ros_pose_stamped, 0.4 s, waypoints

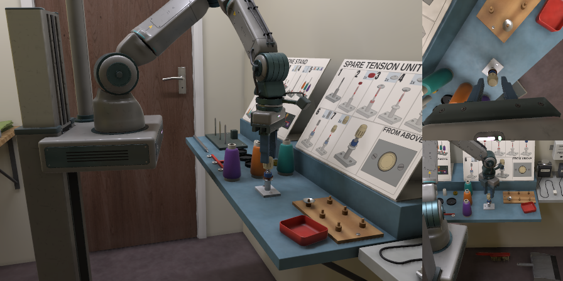R 462 -182 101, 0 0 -100, -56 -83 0, 38. Base. Camera 255 -1034 365, 7 97 -25, 100 -7 -1
pose: {position: {x: 0.4623, y: -0.1820, z: 0.1009}, orientation: {x: -0.956, y: 0.295, z: 0.002, w: 0.001}}
gripper: {position: 0.0384}
base: {forward: 0.0000, left: 0.0000, turn_left: 0.000}

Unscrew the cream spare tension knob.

pose: {position: {x: 0.4630, y: -0.1819, z: 0.0864}, orientation: {x: -0.956, y: 0.295, z: 0.001, w: 0.001}}
base: {forward: 0.0001, left: 0.0000, turn_left: 0.000}
